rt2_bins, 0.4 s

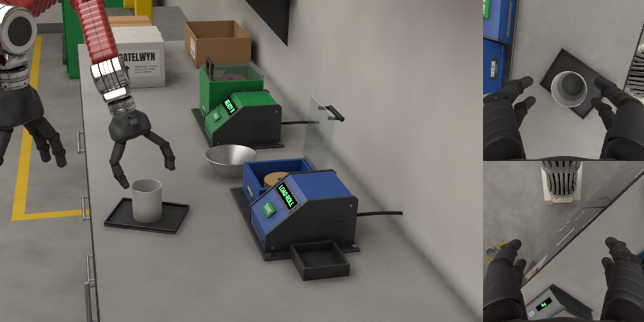R 398 9 318, 0 0 -100, 0 100 0, 126, tips 18 -74 147, 18 74 147, -18 74 147, -18 -74 147. L 288 459 116, 37 3 -93, -55 -80 -25, 95, tips 19 56 147, 18 -56 147, -18 -55 147, -18 56 147. Camera 1239 -686 808, -47 78 -41, 85 53 2

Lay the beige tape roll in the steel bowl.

0 128 128 128 128 128 128 0 128 128 128 128 128 128 128 128 128 128 128 128 164 166 166 122 140 155 61 128 128 128 128 128 128 128 128 128 128 128 128
